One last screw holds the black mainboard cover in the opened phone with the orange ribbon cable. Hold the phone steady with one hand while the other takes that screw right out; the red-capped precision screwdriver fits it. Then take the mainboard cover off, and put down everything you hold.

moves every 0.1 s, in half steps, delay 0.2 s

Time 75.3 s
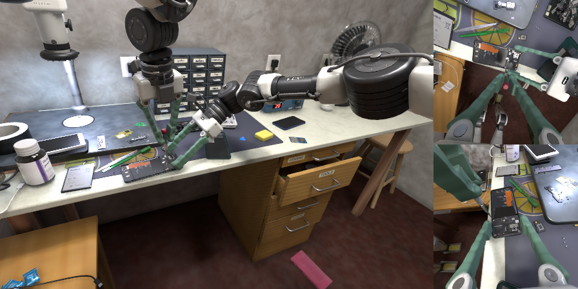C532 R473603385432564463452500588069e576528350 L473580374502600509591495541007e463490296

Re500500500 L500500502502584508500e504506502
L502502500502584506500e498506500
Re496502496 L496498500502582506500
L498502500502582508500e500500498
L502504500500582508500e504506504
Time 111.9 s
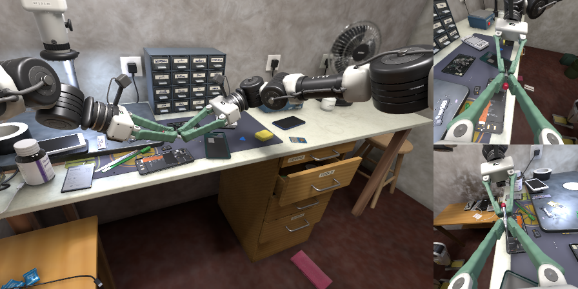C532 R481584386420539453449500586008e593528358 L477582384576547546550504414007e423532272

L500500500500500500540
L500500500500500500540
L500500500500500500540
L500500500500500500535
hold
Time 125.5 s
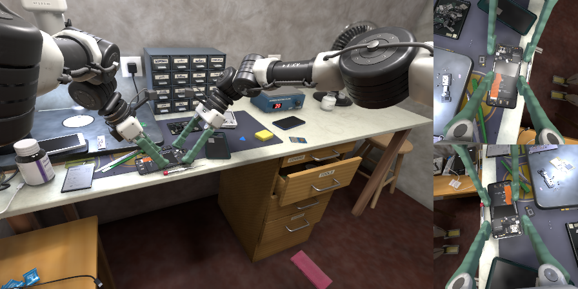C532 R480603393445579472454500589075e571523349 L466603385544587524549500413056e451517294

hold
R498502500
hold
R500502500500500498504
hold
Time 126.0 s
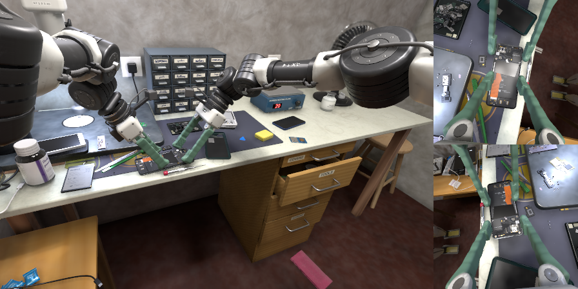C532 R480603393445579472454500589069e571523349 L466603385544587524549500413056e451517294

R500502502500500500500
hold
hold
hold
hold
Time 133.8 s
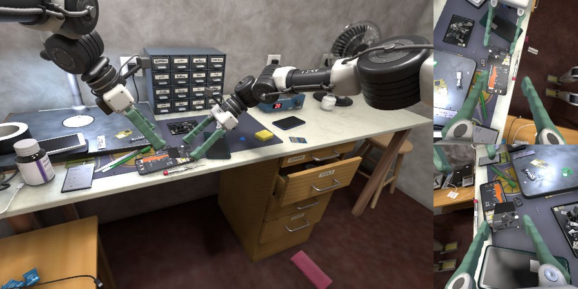C532 R486603400432568474464500593080e584525355 L465582379544587524549500413080e438504286

hold
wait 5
R500498500
R500496500
R500492500
R500486500
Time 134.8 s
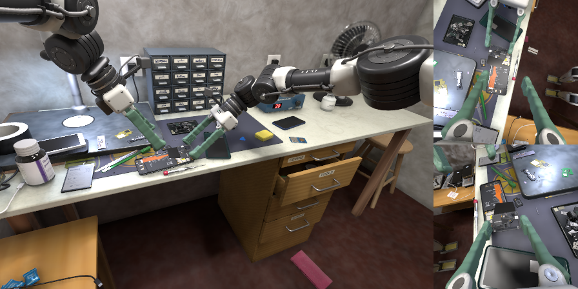C532 R486603400432568474464500593069e584525355 L465582379544587524549499413080e438504286

R500482500
R500486500
hold
hold
hold
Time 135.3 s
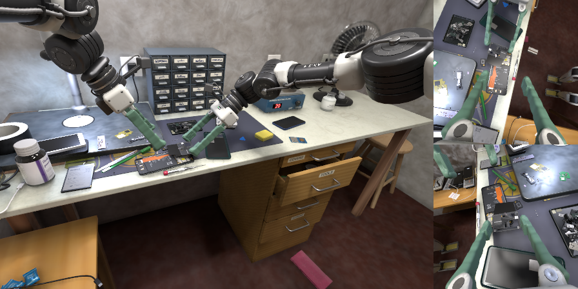C532 R486600400432568474464500593069e585522356 L465582379544587524549500413080e438504286

hold
R502498504500504500500
R504498512500508500500
R512498526500516498500
R516498540502526498500
R521496550502532496500
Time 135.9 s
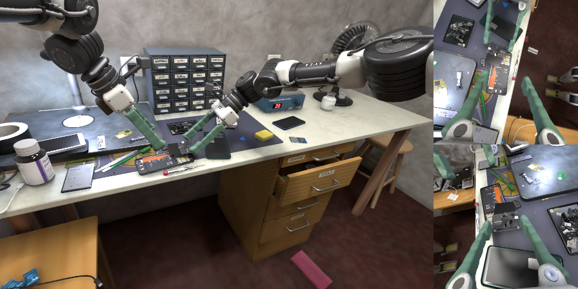C532 R486600402431568476468500595069e588521357 L465582379544587524549500413080e438504286

R521498552500534496500
R516500540500526498500
R510504524502516498500
R506510512502508498500
R500516504
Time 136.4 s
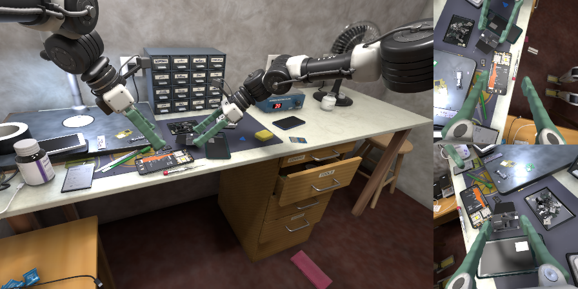C532 R491599413429570495493500600069e596518360 L465582379544587524549500413080e438504286

R498520500
R498518500
hold
R502504500500502500510
R502500500500502500504
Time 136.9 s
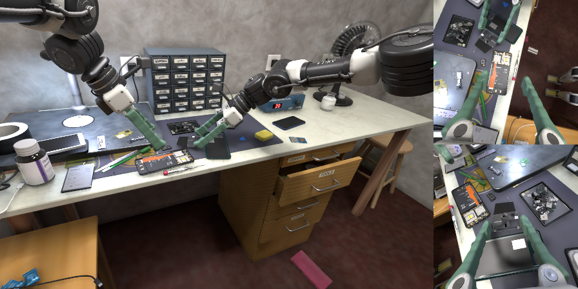C532 R491603415429571497495500600069e595520360 L465582379544587524549499413080e438504286

hold
hold
hold
hold
hold
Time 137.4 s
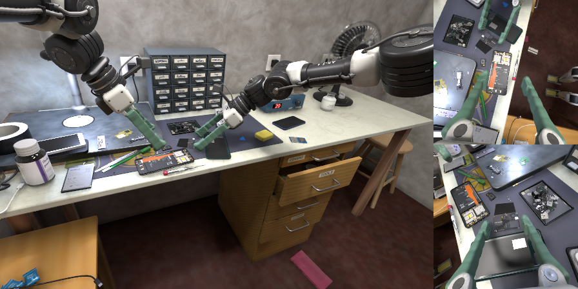C532 R491603414429571498496500600074e595520360 L465582379544587524549500413080e438504286

hold
R500490500
R502476500
R514452502
R526430502500498500516
R538422504
R542430500498500500500
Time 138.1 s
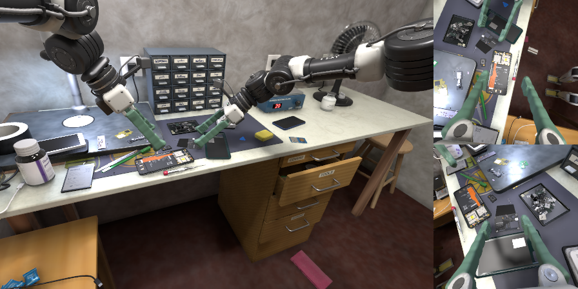C532 R493596415429571498496499600074e600513362 L465582379544587524549499413080e438504286

R534450500
R520470500
hold
hold
R500500500
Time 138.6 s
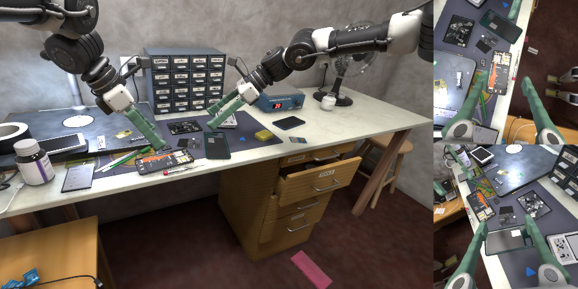C532 R501582415429571497496500600090e610504363 L465582379544587524549499413080e438504286

hold
hold
hold
hold
hold
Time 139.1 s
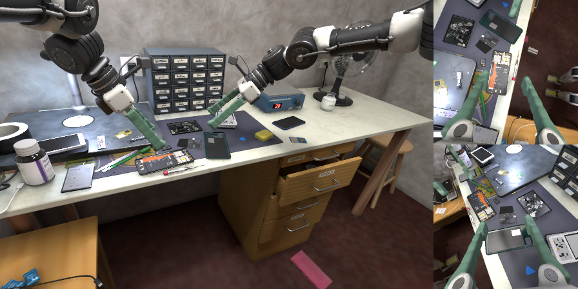C532 R501582415429571497496500600090e610504363 L465582379544587524549500413080e438504286

hold
hold
hold
hold
hold
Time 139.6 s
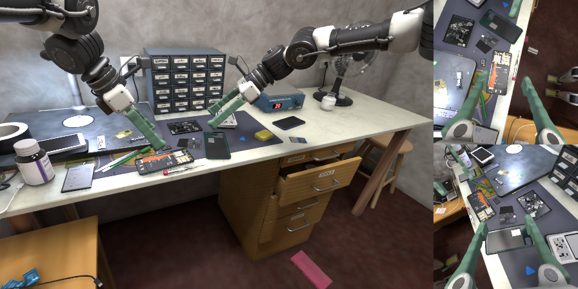C532 R501582415429571497496500600090e610504363 L465582379544587524549500413080e438504286

done
